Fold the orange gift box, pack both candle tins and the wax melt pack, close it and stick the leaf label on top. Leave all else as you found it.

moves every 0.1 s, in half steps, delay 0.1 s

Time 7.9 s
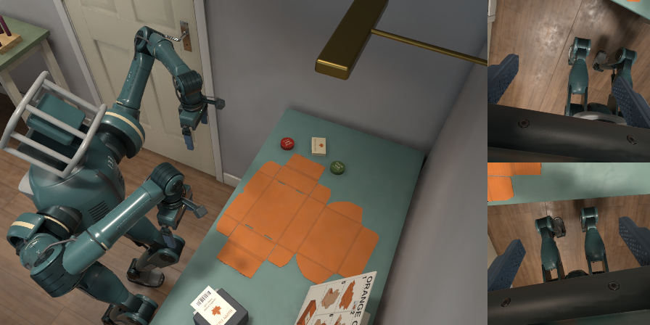C552 R452747388500600500469500405110e398703337 L456746472500600501470501405110e417701536

hold
R500496500 L500496500
R500484500e500484500 L500484500e500484500
R500468500e500466500 L500468500e500466500
R500454500e500456500 L500454500e500456500
R500446500e499454502 L500446500e499454497
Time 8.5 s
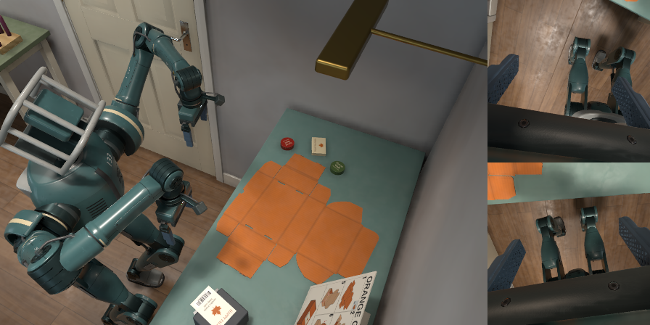C552 R452739388500600500469500405110e397697337 L456737472500600501470501405110e417694536

R500450500e499456502 L500450500e499456497
R500458500e500460500 L500458500e500458500
R500462500e500460500 L500462500e500460500
R500462500e500460500 L500464500e500460500
R500462500e500460500 L500462500e500460500
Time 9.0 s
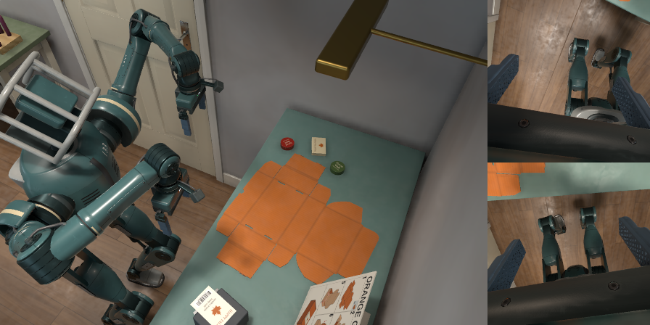C552 R452727388500600500469500405110e397686337 L456726472500600501470501405110e417683536

R500464500e501462498 L500464500e502462501
R500476500e500466496 L500474500e502466504
R500490500
hold
hold
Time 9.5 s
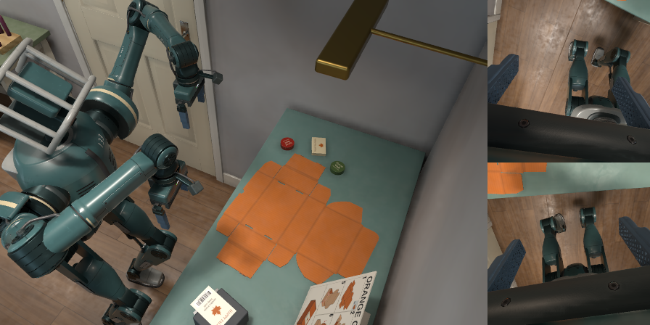C552 R452723388500600500469500405110e398679337 L456722472500600501470501405110e417676536

hold
hold
hold
L499500497497498501500
L499502494493494503500
L497504491487488506500
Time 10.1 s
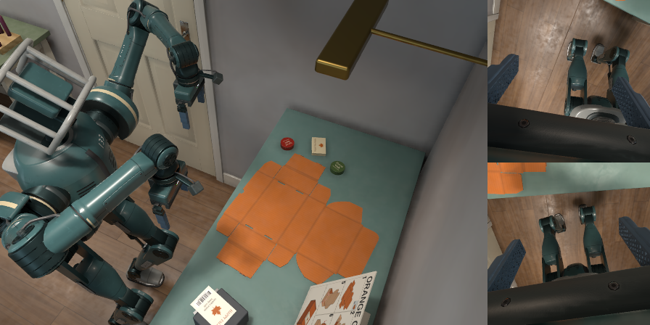C552 R452723388500600500469500405110e398679337 L456722472499600498472498404110e417677537

L495506485480480509500e494508513
L496506481474472512500e490510515
L495502475469466516500e490516520
L496498469463460521500e492522523
L499494464457454527500e492528528
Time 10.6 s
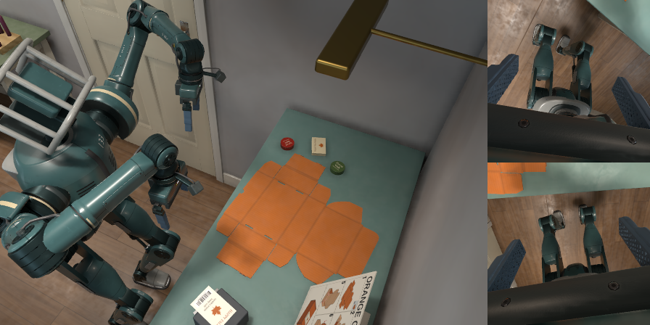C552 R452723388500600500469500405110e398679337 L455722465490594467506467406110e415681542

L504486460452446534500e491534530
L511476457447440542500e489538531
L520466458443436552500e490542534
L532456466441432559500e490548534
L545448474436430571500e492556535
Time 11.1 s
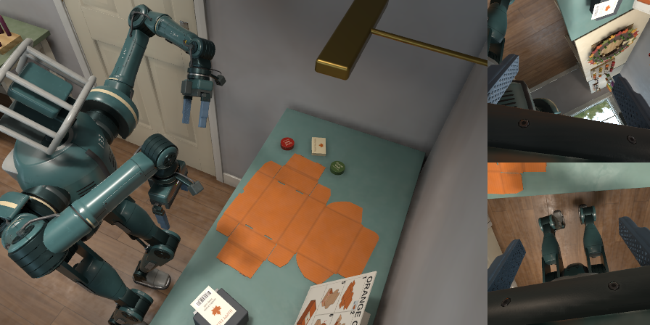C552 R452723388500600500469500405110e398679337 L460715455488562422567447448110e413691550

L562444485433430583500e496560533
L580448501430430595500e498564529
L597458519428434606500e500568526
L608476536424440618500
L617506547422446626500
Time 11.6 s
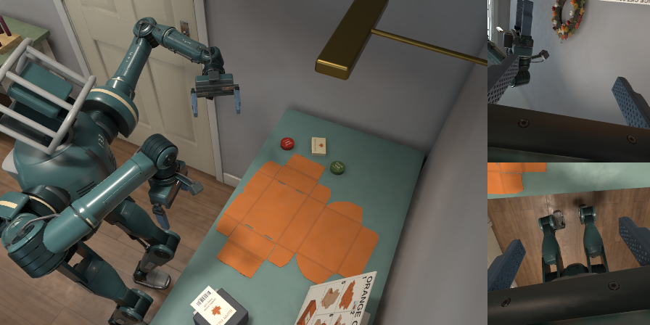C552 R452723388500600500469500405110e398679337 L483703458520501402595526519110e413709558

L621542552421450635500
L617582551418456642500e515576507
L601624539418462647500e523582501
L579662517420468651500e530586493
L556684498424470651500e534582484
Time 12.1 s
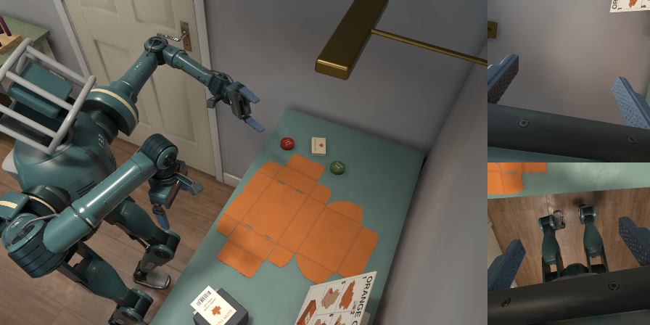C552 R452723388500600500469500405110e397679337 L513735469569501428473593475110e418730558

L536686478434468643500e542578475
L509684453448474637500e552574464
L489664439462476623500e557564456
L481630445484480599500
L491592470504482571500
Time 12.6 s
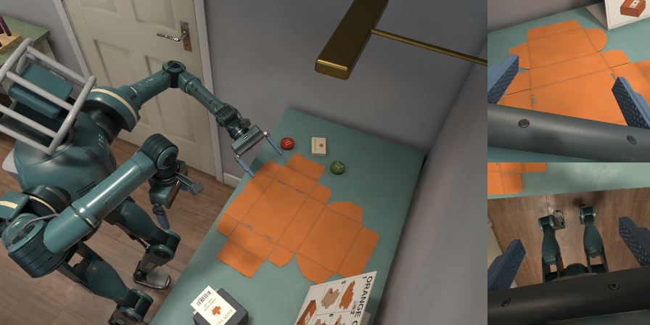C552 R452723388500600500469500405110e397679337 L514775458559548435422514439110e431749548

L499566490516482553500
L502552497519482545500
L497542498521482542500
L490536501523482538500e536522454
L487528501522482536500e535520453
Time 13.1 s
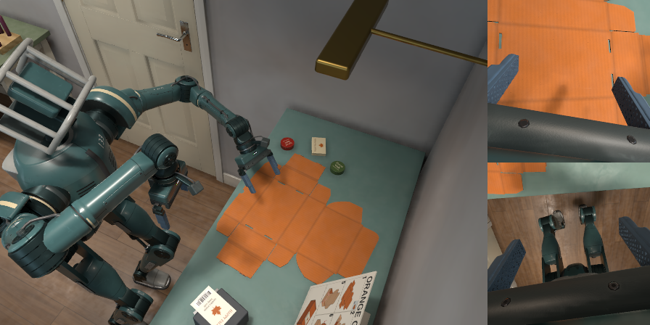C552 R452723388500600500469500405110e398679337 L513790456538581457435491425110e442755536

L485520502522484536500e534514455
L482514503522484533500e532510454
L477510502522486528500e528506456
L479504503522486526500e526502460
L478498505521488523500e525500461
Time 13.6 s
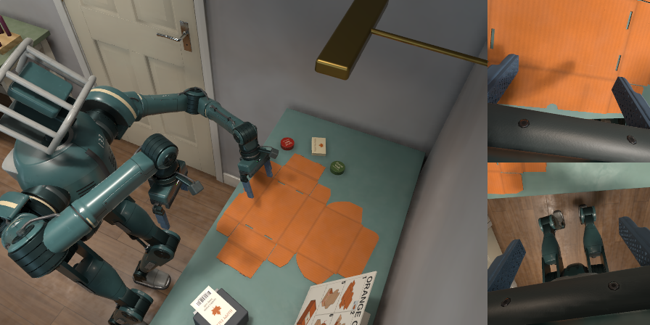C552 R452723388500600500469500405110e398679337 L508793457520595476448490415110e450758525

L479494503520488520500e523500465
L479492503519490519500e519500467
L482492503516492515500e517498470
L486490503516492512500e513496475
L486492503512494510500e511498479
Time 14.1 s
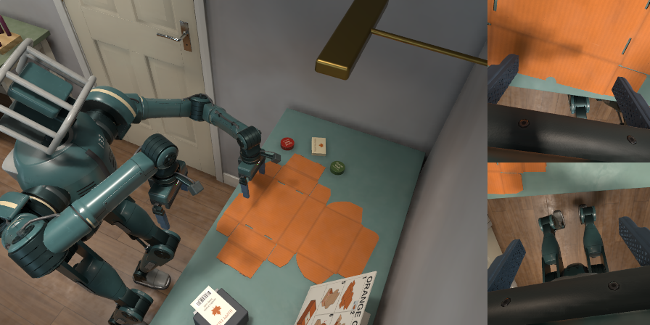C552 R452723388500600500469500405110e397679337 L502791458504600495458497409110e455757516

L489492502509494508500e508498484
L493494503508496505500e506498487
L494496501505498503500
hold
hold
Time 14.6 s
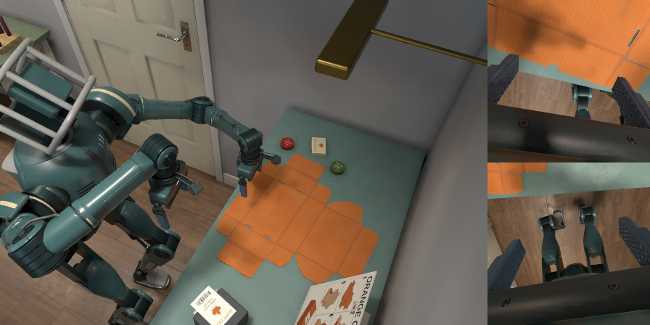C552 R452723388500600500469500405110e398679337 L500789458500600500460500408110e456757513

hold
L500500500502500501500
R501502506503502499500
R501504513507502500500 L500500500500500500500
R502508523512504500500
R504512531516508501500
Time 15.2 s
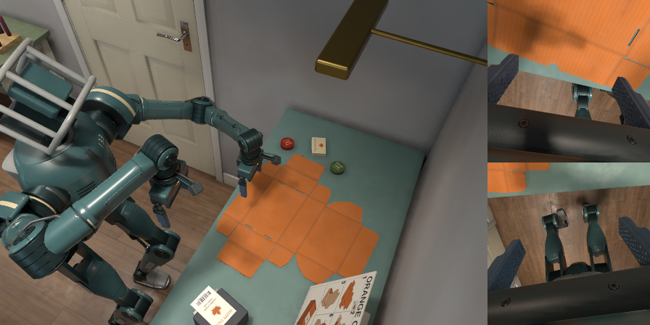C552 R452724391500600507467506406110e398680336 L500789458500600500460500408110e456757513

R505514541521510501500
R505514551527514503500
R504512560531516503500
R502510568536520507500
R500504574541524510500
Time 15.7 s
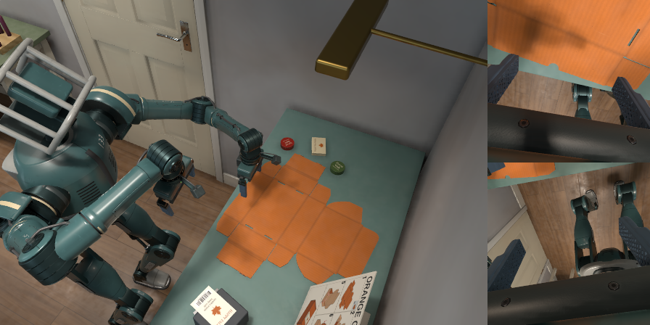C552 R453727407499594535452530418110e402685334 L500789458500600500460500408110e456757513

R500498581546526513500
R501490584549530520500
R501480584553534525500
R502468582558538532500e518550483
R506456575561540539500e520556484
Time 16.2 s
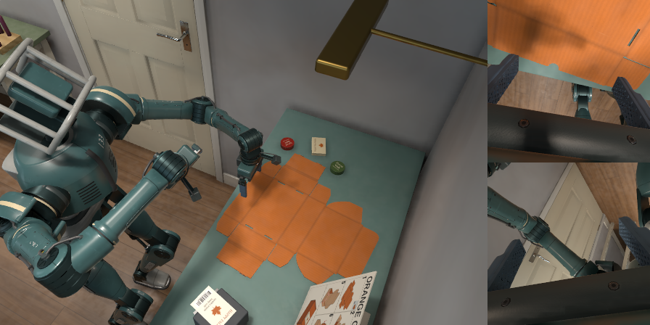C552 R454722430499566575422546459110e407695331 L500789458500600500460500408110e456757513

R512446567564540545500e517554485
R517438556565540554500e514554485
R523432541567540562500e512560484
R535426523568542568500e511564486
R547428504568540575500e509566487
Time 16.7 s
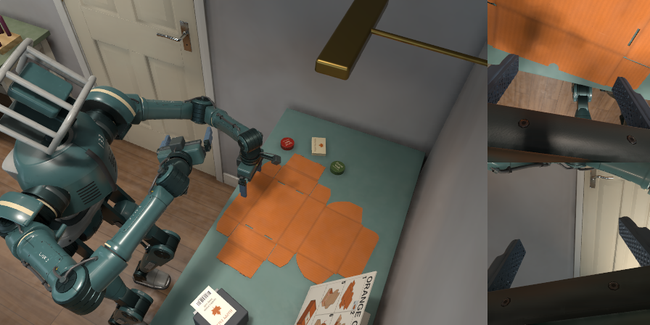C552 R461704441513512598401502513110e410711327 L500789458500600500460500408110e456757513

R557436485572538580500
R569446466575536586500
R577462447576534589500
R581482429578532590500
R583506415579530591500e493580493
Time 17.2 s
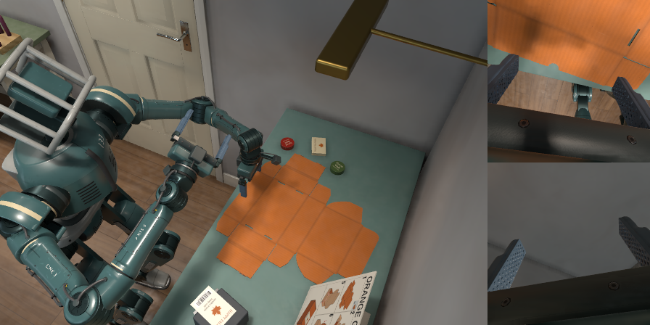C552 R478694430549474583435425515110e410728324 L500789458500600500460500408110e456757513

R582532405580530590500e491576496
R573548404580530587500e488568497
R559530438568528572500e510536518
R542500486550524556500e535504542
R527490517538520548500e547492556
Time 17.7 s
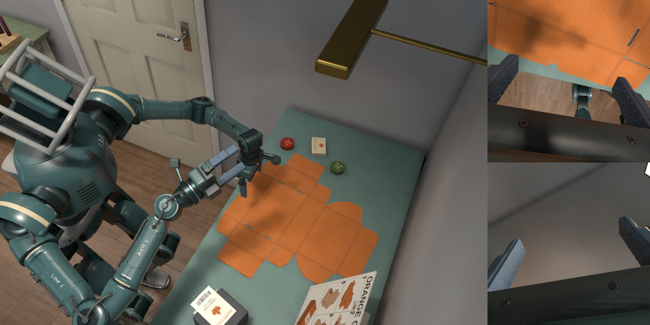C552 R495700412586479547498407463110e412741327 L500789458500600500460500408110e456757513

R513500528533518549500e544488554
R502514530527516551500e542484558
R490524534521512552500e537486557
R494556517529514562500e526496545
R506598487543520573500e511506524
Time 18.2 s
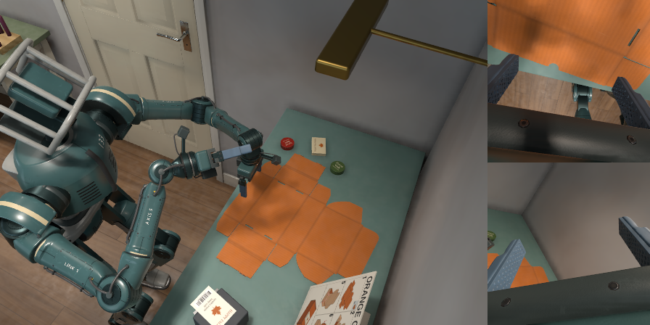C552 R495707419594515532532429437110e422738341 L500789458500600500460500408110e456757513

R508622469551528576500e500516504
R498622470548532573500e500516504
R488620471542536572500e500516504
R484642451534544574500e494526498
R477662433527552577500e487538491
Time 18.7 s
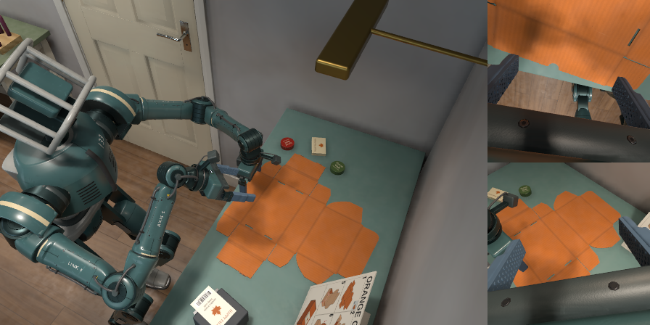C552 R493746407570569517529494405110e421744342 L500789458500600500460500408110e456757513

R464658430522554573500e485542493
R453640439515550566500e485536493
R446620447509546560500e486534496
R444602454506542554500e488528497
R446584463503538547500
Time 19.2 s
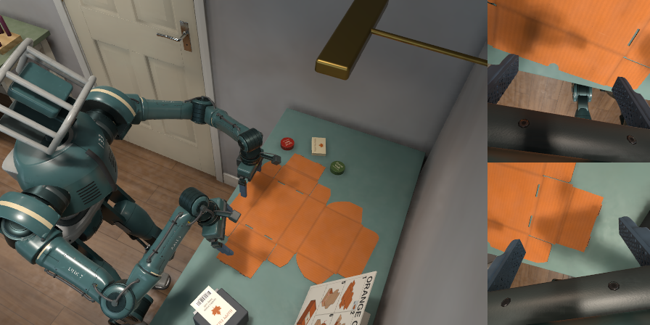C552 R479779392526596504482509402110e417754340 L500789458500600500460500408110e456757513

R449566468500532540500
R455552474500526533500
R464540479498520525500
R474528485497514519500
R481516493499508513500
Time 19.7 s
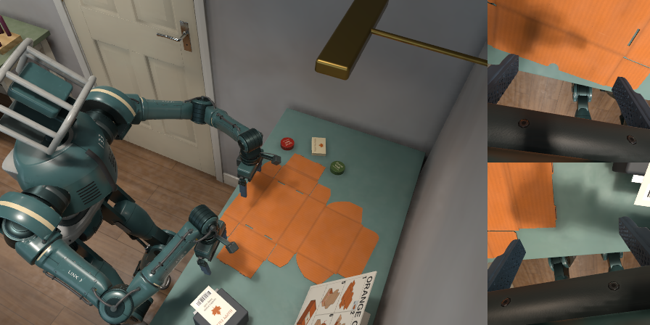C552 R469791386501600500461501408110e414760340 L500789458500600500460500408110e456757513

R492508497
R498502499499502502500
R500500500
R500500500500500500500
hold
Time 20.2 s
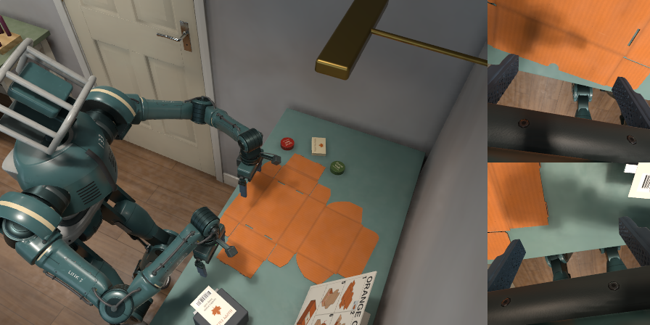C552 R468792386500600500460500408110e414760340 L500789458500600500460500408110e456757513

B500501500
B500504498
B500509496
B501514495
L502500501 B501518493
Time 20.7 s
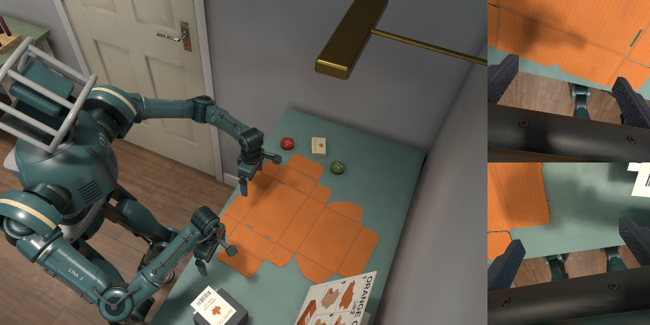C552 R469791389500600500459500409110e414760343 L502789461500600500459500409110e458757516

B501522491
B501526490
B501530489
B502532487
B502534486
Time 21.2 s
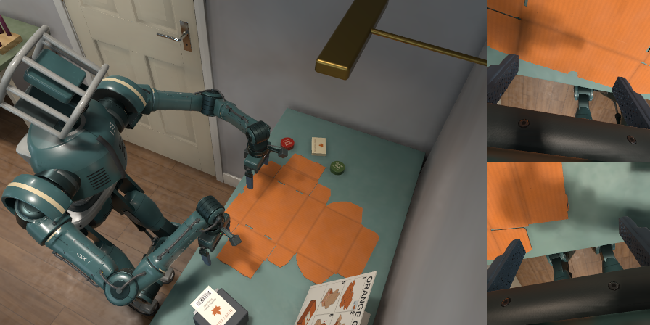C552 R472791398500600500455500411110e416760354 L508789468500600500455500410110e466757525

B502536486
B502537485
B502537485
B502536486
B502535486
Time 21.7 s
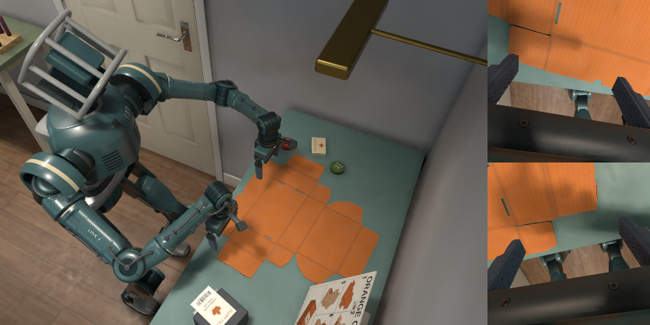C552 R478791411500600500450500413110e419760370 L518789479500600500450500413110e479757538

B502534486
B501531487
B501528489
B501525490
B501522492
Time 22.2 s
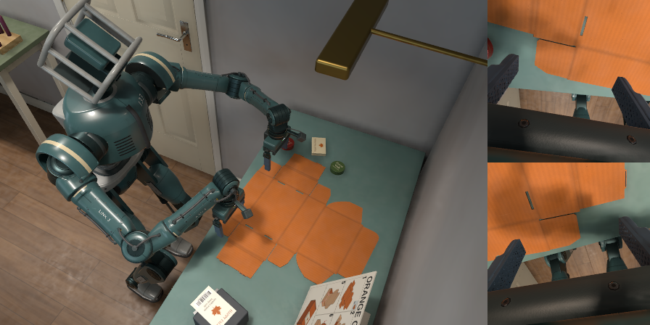C552 R483791421500600500446500416110e422760383 L525789487500600500446500416110e489757547

B501517493
B501512495
B500507497
B500503499
hold
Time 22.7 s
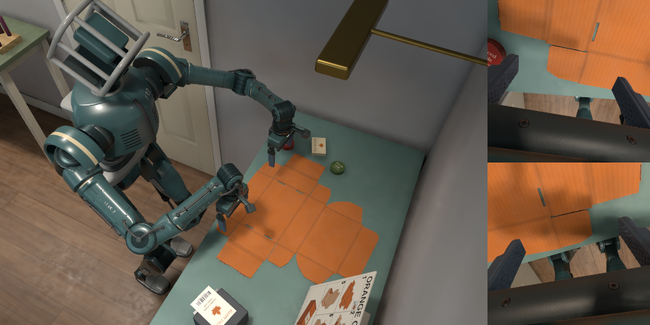C552 R484791424500600500445500416110e423760387 L528789489500600500445500416110e493757551

hold
hold
hold
R502512497e497494493 L503512499e502494504
R506524494500500500485e496488488 L507526497500500500485e503490507
R506528494e497484486 L509530497
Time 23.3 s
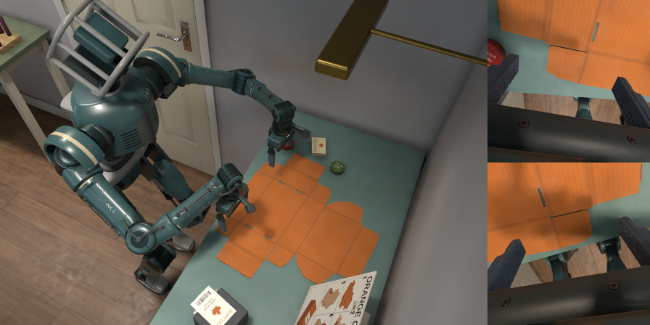C552 R484793423500600500445500416110e422759386 L528791489500600500445500416110e493756551

R506526494500500500473e496486488 L509528497500500500475
R504528493e497494493 L507530497
R507528493500498500477 L508530498500500500479
R506528494 L509530497
R506528494501500498480 L509530497500500500480
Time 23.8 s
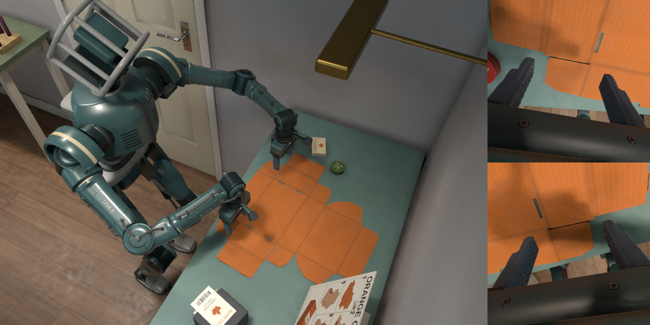C552 R486802421499600500446500416067e422758385 L531800488500600500445500416067e493758550

R504528493 L507530497
R504528493500500500480 L508528498498498499479
R506528494 L508528498
R506528494498500499480 L509530497500500500480
R504528493 L508530495
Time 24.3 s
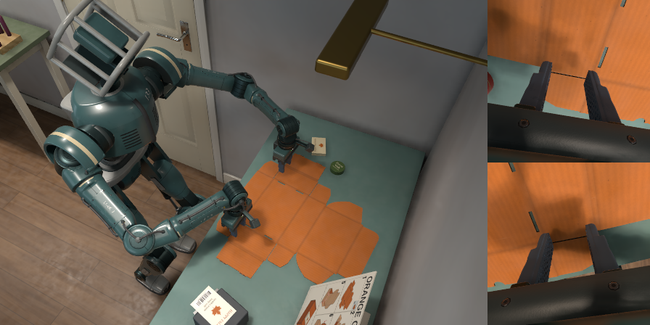C552 R487809420500600500446500416034e421761386 L533807488500600500446500416033e492761549

R504526493500498500480 L507528497500500500481
R506526494 L506528499
R505526496500500500485 L506526499500500500485
R501524498 L504524498
R498520499 L498520499
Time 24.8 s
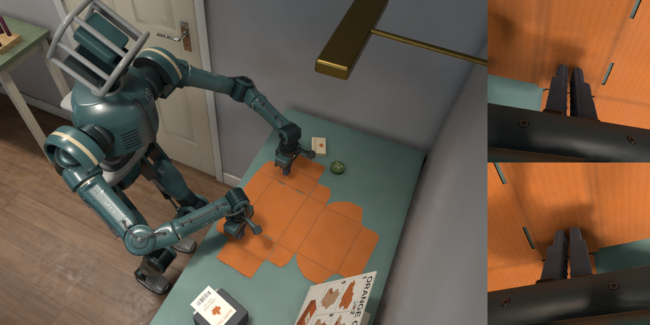C552 R489816418500600500446500416000e420763387 L535816487500600500446500416000e491763547

R489514498500498500500 L485512502500498500500
R479514496500496500500 L469514504500496500500
R470514495499496502500 L459514505499494502500
R468514494501496503500 L456514502501494503500
R469514492501494503500 L456514502
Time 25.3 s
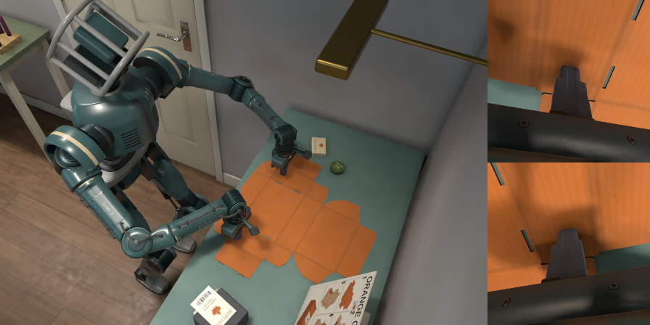C552 R485816418502600500448501414000e417764384 L530815487501600499449500414000e489765551

R469514489 L457514501501496503500
R467514488500496504500 L456512498501494503500
R466514486500496504500 L456512495
R467514481498496503500 L458512492502496504500
R466514478498496503500 L459512490
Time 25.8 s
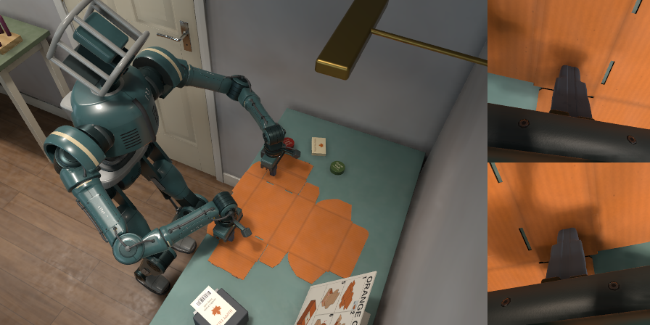C552 R479816416501600501452501412000e411765380 L520816487502600500452500412000e487767554

R466514478500496504500 L457512489501496503500e495506504
R466514478500496504500 L457512489
R468514479499496502500 L457512489501496503500
R470512481 L459508490501496503500
R475494484498498503500 L472492496
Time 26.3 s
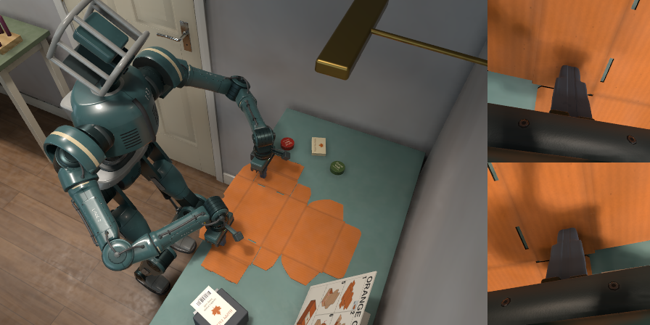C552 R472816412502600501456501410000e404765375 L510816484501600500456501410000e486768554

R478476490e489482484 L485474509
R459474490500500500500 L490472546
R431490485500502500500 L484490577499502502500
R428512482 L481512578
R447526487 L487526558
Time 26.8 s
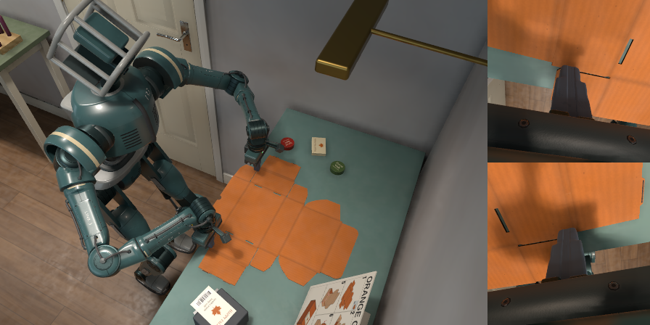C552 R457814408500600500455500410000e393763368 L505813497500600500455500411000e483765567

R472530492 L492528531
R491524496 L498524511
R500512500 L499514502
hold
hold
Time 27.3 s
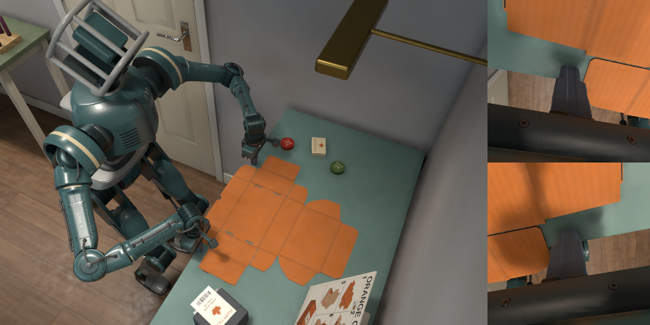C552 R454817407501600500455500410000e390763368 L504816501500600500455500411000e481765571

R501510506 L503508499
R505508510500502500500 L504506498500502500500
R506504516502502501500 L505504496
R508502522 L506502494
R508502517 L505502492
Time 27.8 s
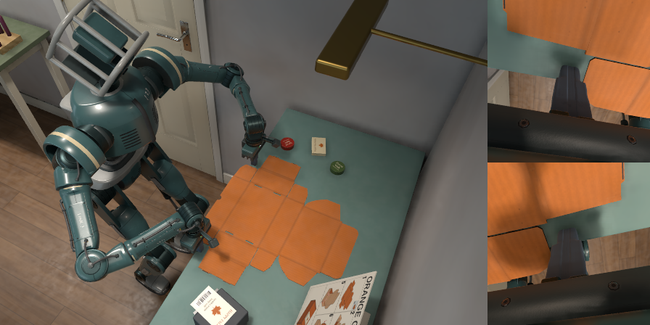C552 R455817409500600500455499411000e392764369 L504816500500600500454500411000e481765571

R506502513 L500502488
R507502512 L497502486
R505502510 L496502488
L497502491
L497500493
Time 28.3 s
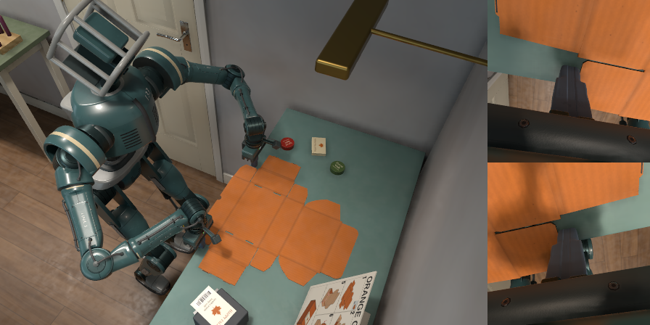C552 R456817411500600500455500411000e393765370 L504816498500600500454500411000e482766569

L499496497
L498492499
L499486497
L499484497
L499478494
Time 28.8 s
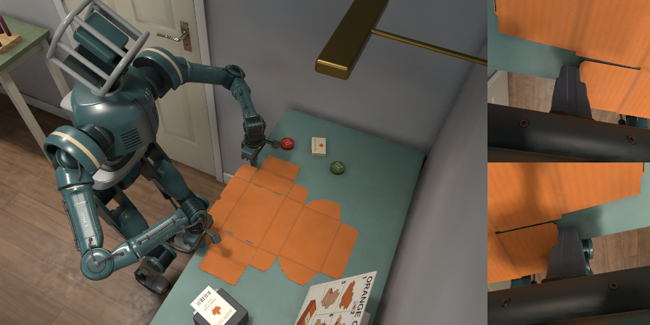C552 R456817411500600500455500411000e393765370 L504814498500600500454500411000e482765569

L497472491
L492466483
L486464474496500502500
L477466454486500507500
L470474440476500511500
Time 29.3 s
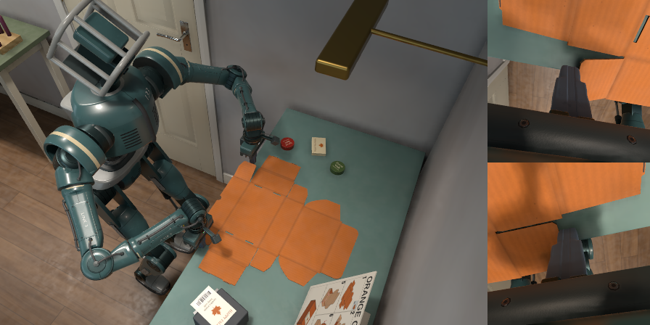C552 R455817410499600499454499411000e393765370 L501805493499600497455496411000e484765565

L463488431471502515500
L467496433473502516500
L468504439475500513500
L470516443480500509500
L475530453490500505500
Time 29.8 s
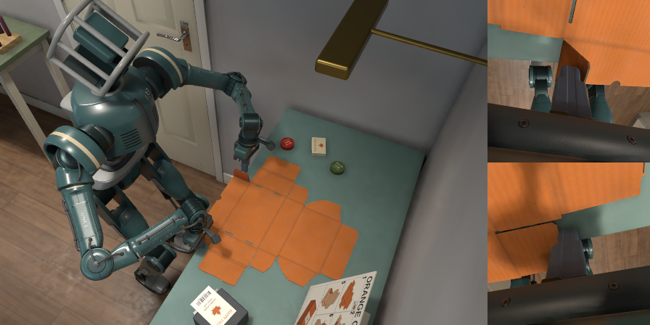C552 R455817411499600500455499411000e393765370 L492805476487596474456471415000e483771560

L482538462496500502500
L487540475e495514485
L493534486
L498522496
hold
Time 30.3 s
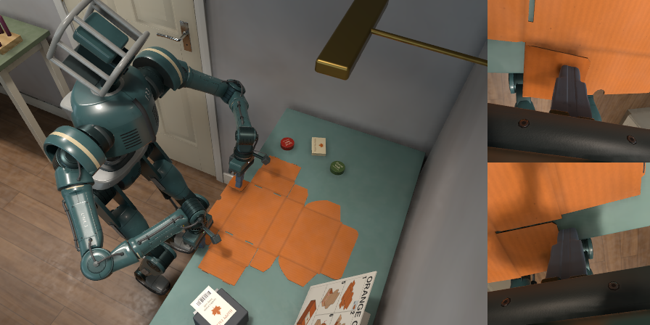C552 R455817411499600500455499411000e393765370 L489813469486595473456469415000e481775556

hold
hold
hold
R504502505 L500502500
R504502505501502498500 L500504500
R504502505
